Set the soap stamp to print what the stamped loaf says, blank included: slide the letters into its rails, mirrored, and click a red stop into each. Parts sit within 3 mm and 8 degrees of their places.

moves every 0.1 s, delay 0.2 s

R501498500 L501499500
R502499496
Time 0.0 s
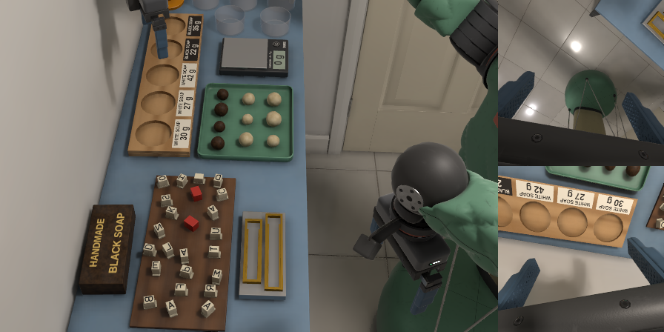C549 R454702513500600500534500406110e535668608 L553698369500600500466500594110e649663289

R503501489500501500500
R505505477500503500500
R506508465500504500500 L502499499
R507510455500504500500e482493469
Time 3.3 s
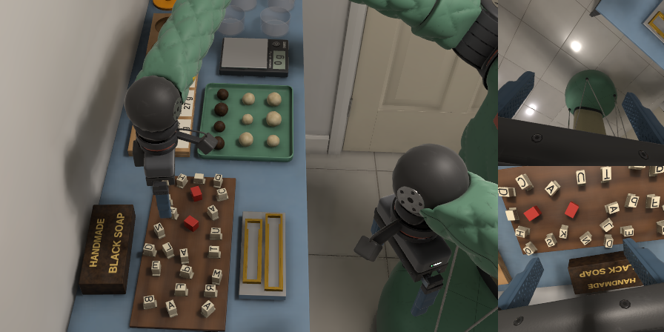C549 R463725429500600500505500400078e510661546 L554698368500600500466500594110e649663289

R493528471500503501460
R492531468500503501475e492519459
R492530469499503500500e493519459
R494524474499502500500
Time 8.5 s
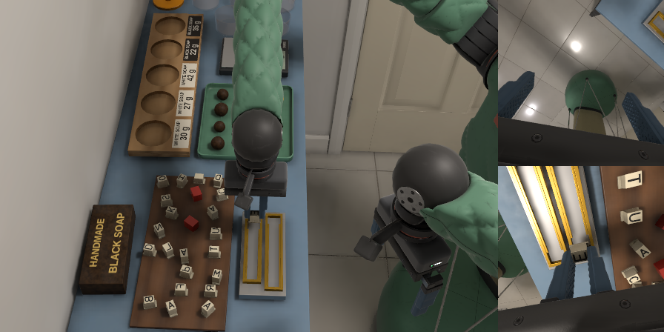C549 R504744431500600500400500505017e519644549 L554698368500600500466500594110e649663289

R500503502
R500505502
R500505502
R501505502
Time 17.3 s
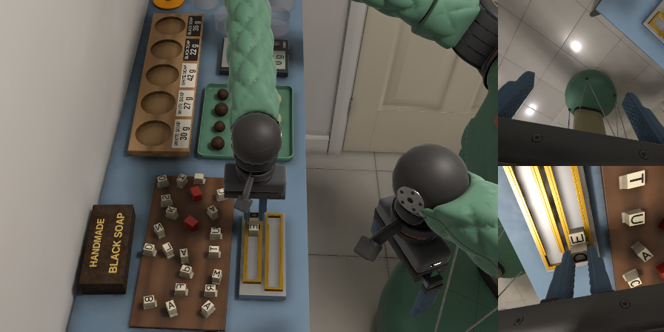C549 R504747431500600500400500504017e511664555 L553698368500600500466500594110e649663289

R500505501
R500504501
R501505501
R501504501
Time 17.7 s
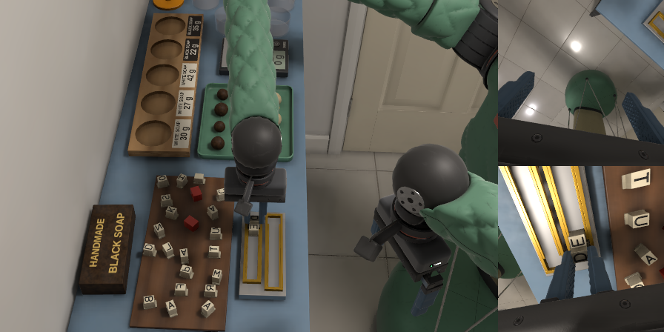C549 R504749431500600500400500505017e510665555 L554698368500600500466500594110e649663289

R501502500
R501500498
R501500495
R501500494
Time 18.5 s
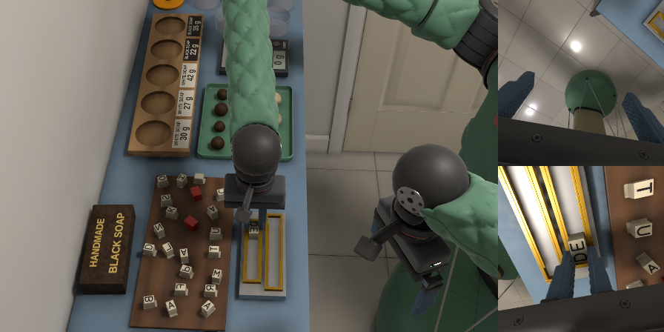C549 R504750428500600500400500505017e509666551 L553698368500600500466500594110e649663289

hold
R501499499
hold
hold
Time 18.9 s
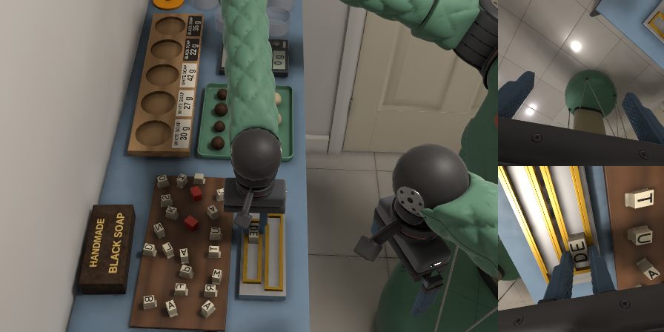C549 R504751426500600500400500505028e509666549 L554698368500600500466500594110e649663289

hold
R500489501e500498497
R500480500e502493497
R497481496500504500500e501494493
R492489491500508500500e498500487
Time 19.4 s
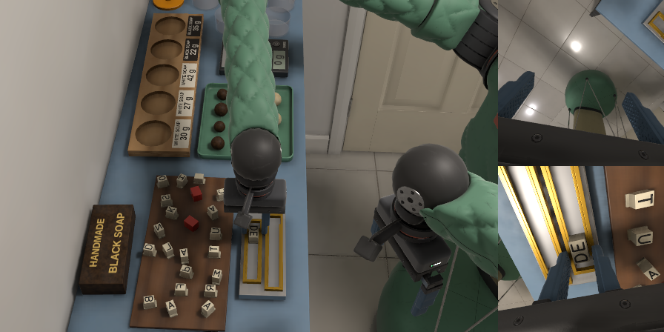C549 R504748426500600500400500505028e510664550 L553698368500600500466500594110e649663289

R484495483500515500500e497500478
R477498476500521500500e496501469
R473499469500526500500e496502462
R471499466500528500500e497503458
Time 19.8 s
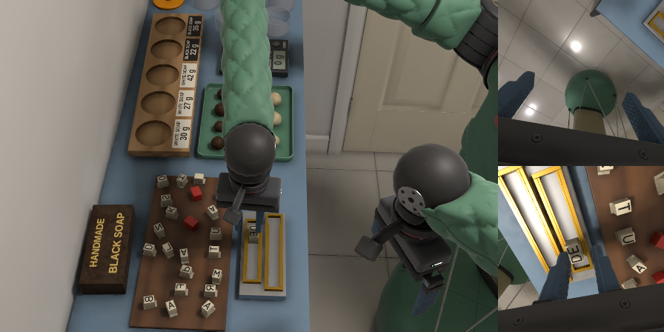C549 R498744421500600500402500521028e509662542 L554698368500600500466500594110e649663289

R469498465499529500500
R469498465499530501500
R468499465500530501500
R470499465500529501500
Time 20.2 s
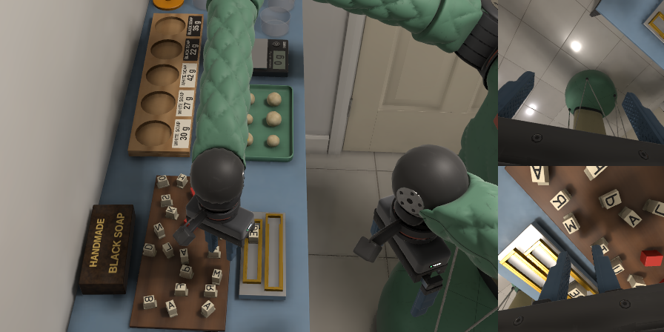C549 R485744406501600500419501559028e508662526 L553698368500600500466500594110e649663289

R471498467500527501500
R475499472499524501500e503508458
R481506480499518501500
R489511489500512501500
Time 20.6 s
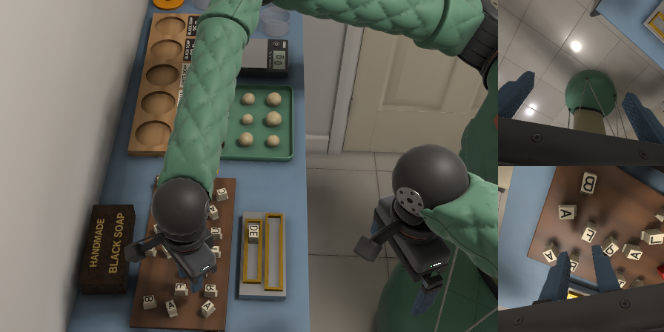C549 R472744391501600500450500586028e509663509 L553698368500600500466500594110e649663289

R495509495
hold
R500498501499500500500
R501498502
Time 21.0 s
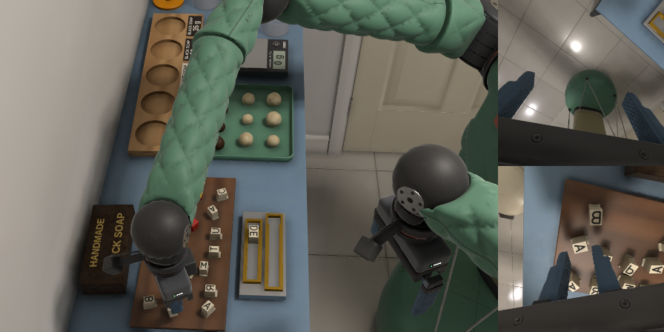C549 R467748386500600500463500593028e509665504 L553698368500600500466500594110e649663289

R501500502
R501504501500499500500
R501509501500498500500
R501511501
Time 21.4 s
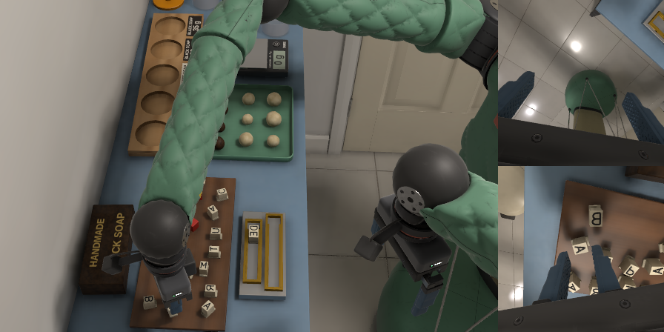C549 R467748387500600500463500593028e509666504 L554698368500600500466500594110e649663289

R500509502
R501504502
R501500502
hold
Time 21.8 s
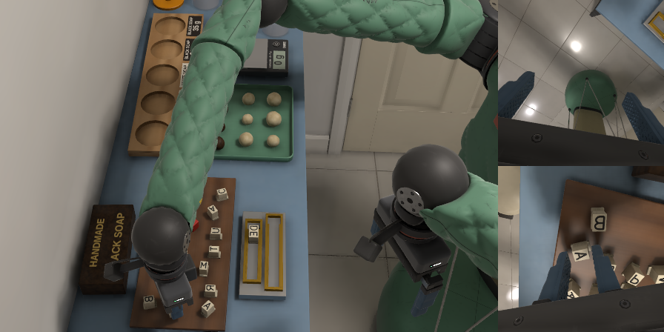C549 R467753387501600500461500592028e508668504 L553698368500600500466500594110e649663289

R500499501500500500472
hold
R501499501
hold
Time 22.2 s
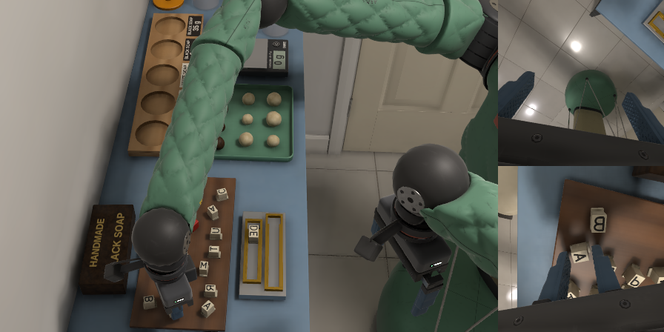C549 R467753387501600500461500592025e508668504 L554698368500600500466500594110e649663289

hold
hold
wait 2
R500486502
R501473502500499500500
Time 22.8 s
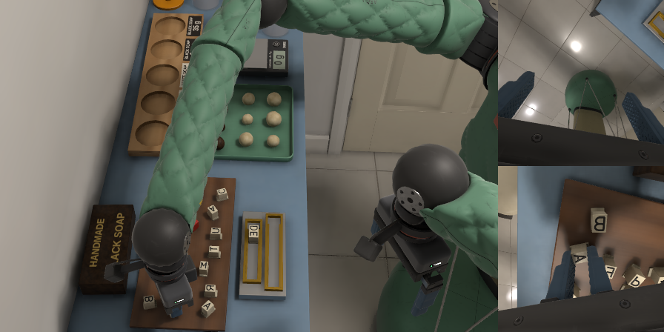C549 R467753387501600500461500592017e508668504 L554698368500600500466500594110e649663289

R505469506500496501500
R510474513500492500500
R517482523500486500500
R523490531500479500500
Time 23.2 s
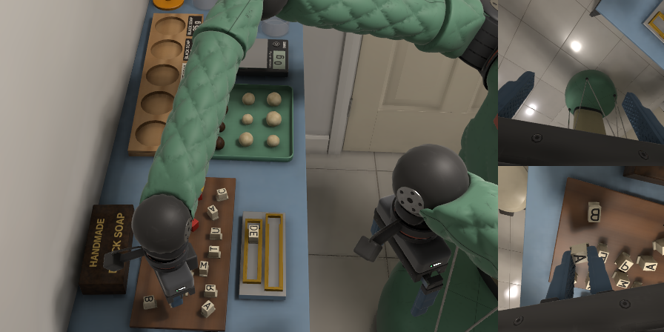C549 R469742389500600500456500590017e509663508 L554698368500600500466500594110e649663289

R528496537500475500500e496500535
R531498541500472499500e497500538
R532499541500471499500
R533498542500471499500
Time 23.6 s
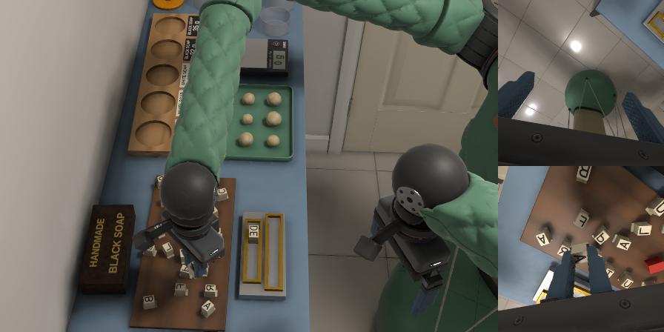C549 R481740403499600500428500569017e509660525 L553698368500600500466500594110e649663289

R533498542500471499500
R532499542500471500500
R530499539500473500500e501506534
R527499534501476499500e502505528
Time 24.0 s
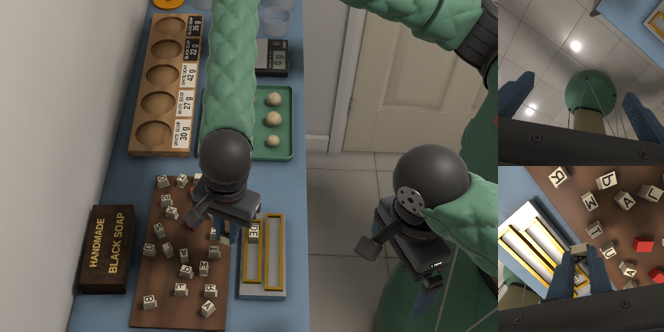C549 R495740420499600499406500533017e510661544 L554698368500600500466500594110e649663289

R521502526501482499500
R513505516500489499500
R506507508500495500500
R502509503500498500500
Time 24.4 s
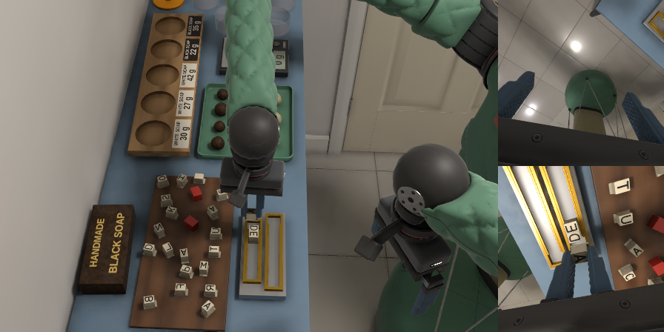C549 R504741431500600499400500506017e511662555 L554698368500600500466500594110e649663289

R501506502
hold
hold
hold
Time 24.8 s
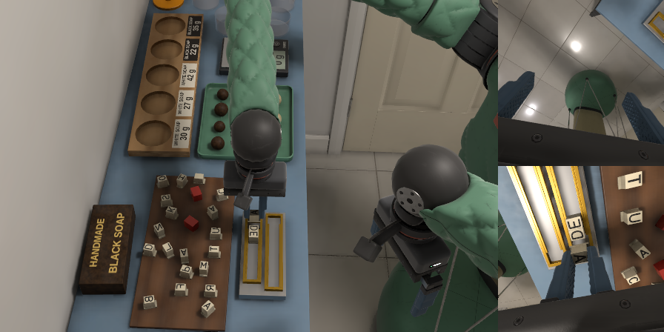C549 R504744431500600500400500504017e511664556 L553698368500600500466500594110e649663289

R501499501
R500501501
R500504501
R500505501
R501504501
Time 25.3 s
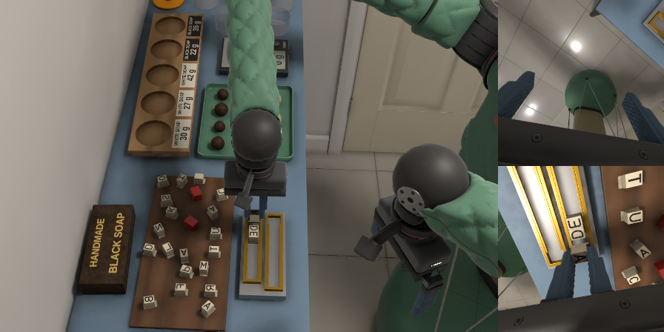C549 R504744431500600500400500504017e511664555 L554698368500600500466500594110e649663289

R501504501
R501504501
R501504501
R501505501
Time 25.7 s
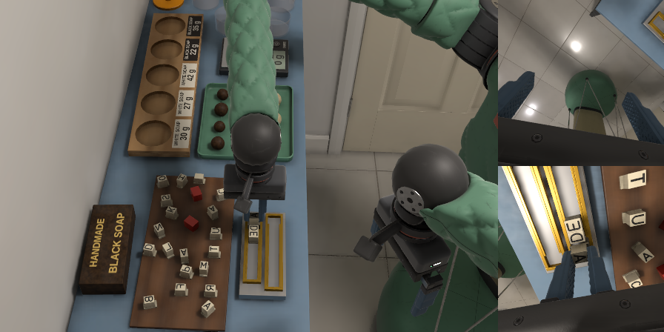C549 R504747431500600500400500504017e510665555 L554698368500600500466500594110e649663289

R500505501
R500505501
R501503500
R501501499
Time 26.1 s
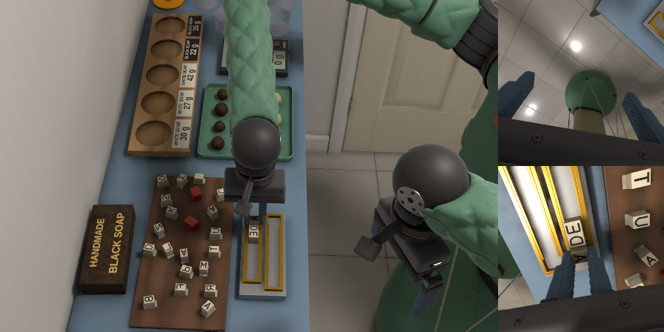C549 R504750431500600500400500505017e510667555 L554698368500600500466500594110e649663289

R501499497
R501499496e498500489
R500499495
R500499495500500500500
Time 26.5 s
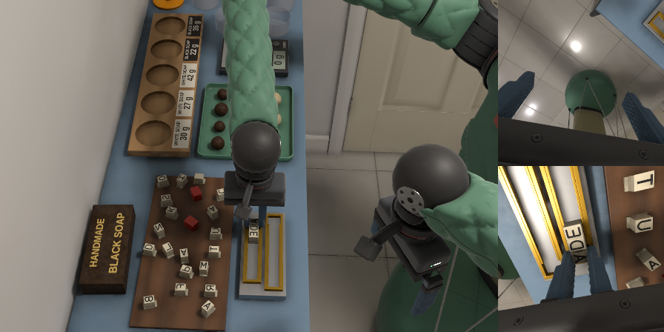C549 R504751430500600500400500505017e510666553 L554698368500600500466500594110e649663289

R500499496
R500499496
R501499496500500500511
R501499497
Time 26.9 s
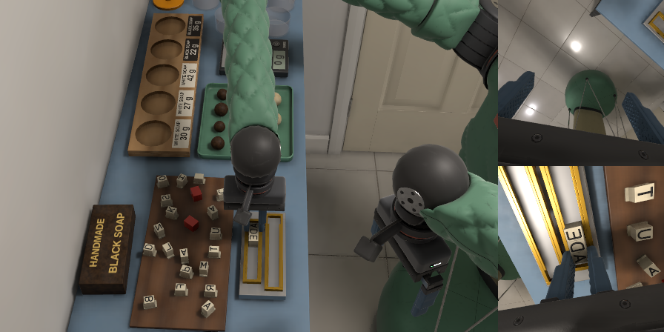C549 R504751428500600500400500505017e509666550 L554698368500600500466500594110e649663289

hold
hold
hold
hold
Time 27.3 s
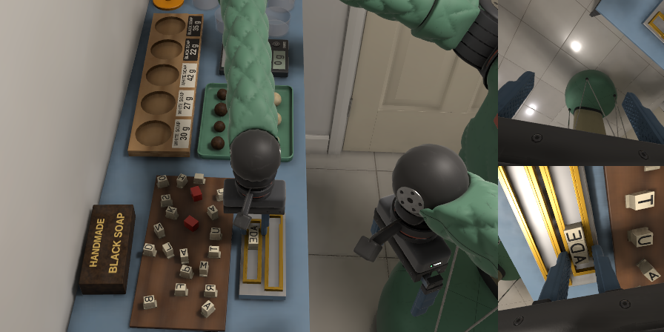C549 R504751426500600500400500505028e509666549 L554698368500600500466500594110e649663289

R500488501
R500480500500501500500
R498481498500507500500
R495489495500514500500
R488495490500526500500e499496484
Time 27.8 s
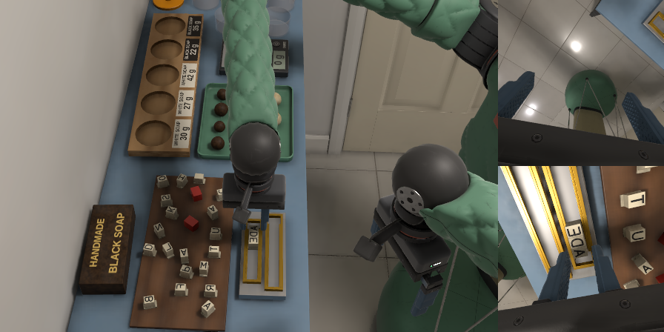C549 R503745426500600500400500509028e510663549 L554698368500600500466500594110e649663289

R482498485500538500500e499495477
R479499481500545500500e500493473
R477499479500551501500
R476498478500553501500
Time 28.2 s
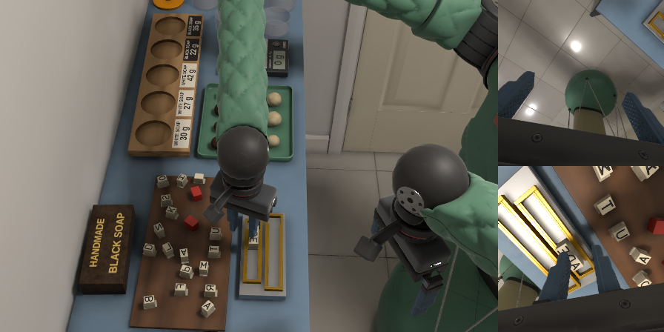C549 R496744420501600500417501556028e510660542 L553698368500600500466500594110e649663289

R476498479500552501500
R479498481499548500500e501496469
R481499483499543500500e502495470
R486505488500532501500e500501475
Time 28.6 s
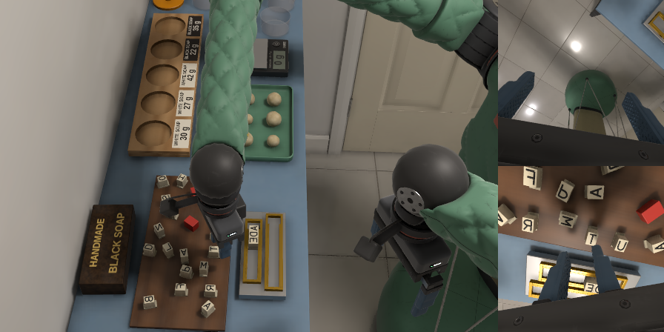C549 R486744410501600500478500598028e511656531 L553698368500600500466500594110e649663289

R491511493500521501500e497508480
R496509497500510500500e497509487
hold
hold
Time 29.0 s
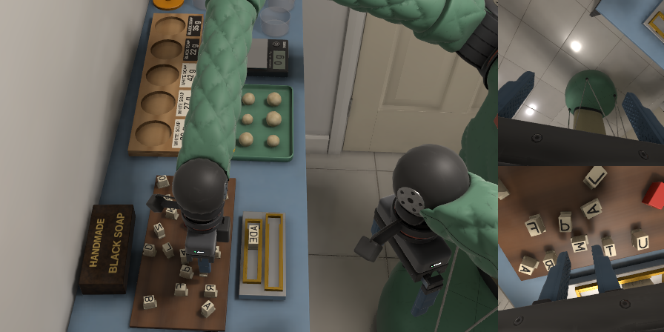C549 R481748406501600500512500599028e511655524 L553698368500600500466500594110e649663289

hold
hold
R501504502
R501510502499499500500
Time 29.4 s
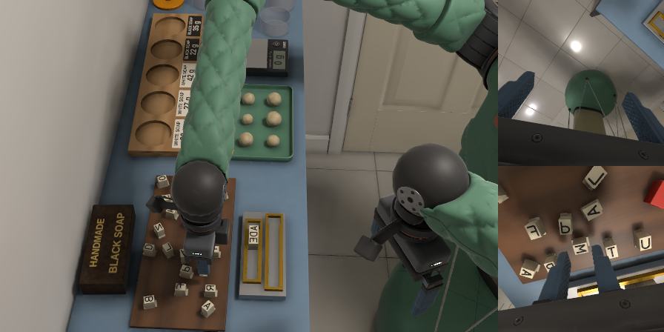C549 R481748406500600500512500599028e511655524 L554698368500600500466500594110e649663289

R501512502
R501508501
R501504501
hold
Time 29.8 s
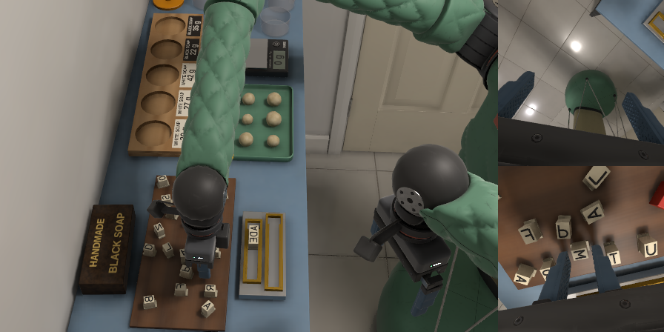C549 R481752406501600499511501599028e510657524 L553698368500600500466500594110e649663289

hold
R501499501500500501472
hold
R500498501500500500500
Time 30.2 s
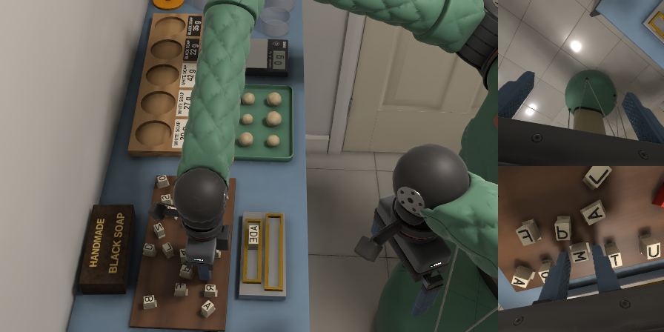C549 R481753406500600499511501599027e510657524 L554698368500600500466500594110e649663289

hold
hold
hold
R501486502
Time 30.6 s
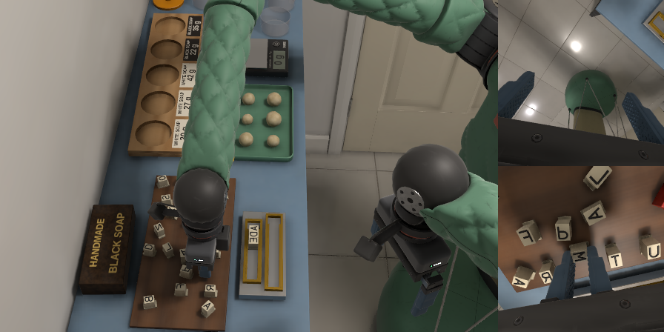C549 R481753406500600500511500599017e510657524 L553698368500600500466500594110e649663289

R502474502500499500500
R504470505500493500500
R508474509500486500500
R513483515500474500500
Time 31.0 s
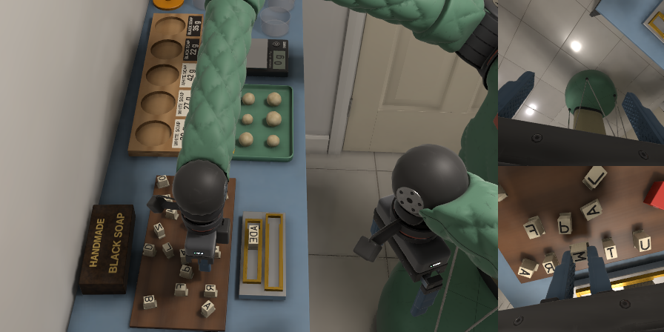C549 R482745407500600500507500600017e511654526 L554698368500600500466500594110e649663289

R517490521500463500500e497507518
R521496526500455500500e496511524
R524498528500450500500e495514527
R526499530500447500500e495516528
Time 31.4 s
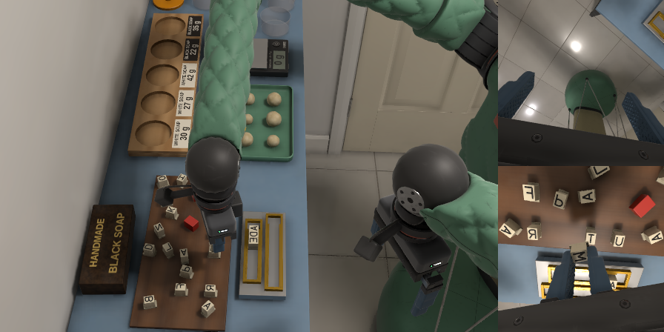C549 R489740415500600500459500591017e512655536 L553698368500600500466500594110e649663289

R525499529500448500500e496516526
R523499527501452500500e497516524
R521499523501457499500e497515520
R516501518500468499500e497514514
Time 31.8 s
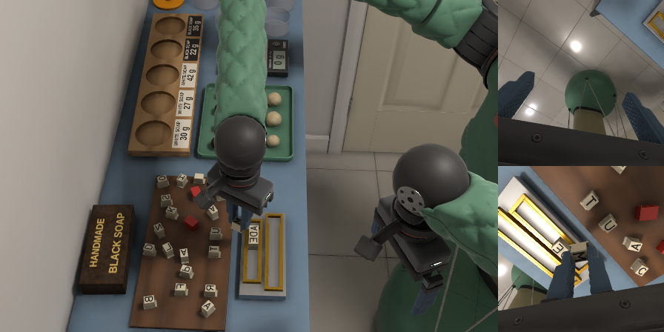C549 R499740426499600500408499538017e511659550 L554698368500600500466500594110e649663289

R510504511500480500500e497510507
R505508506500490500500e497509500
R502508502
R501506502
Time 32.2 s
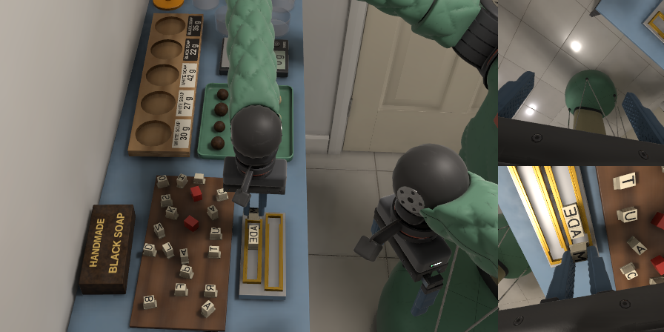C549 R504742431500600500400500505017e511663555 L554698368500600500466500594110e649663289

R501501502500500500500
hold
R500498501
R500499501
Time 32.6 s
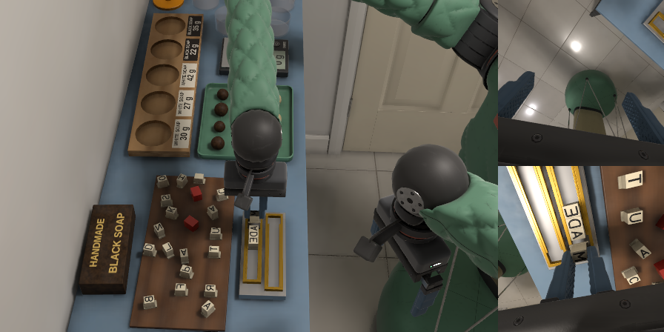C549 R504744431500600500400500505017e511663555 L553698368500600500466500594110e649663289

R500501501
R500504501
R500505501
R501505501
R501504501
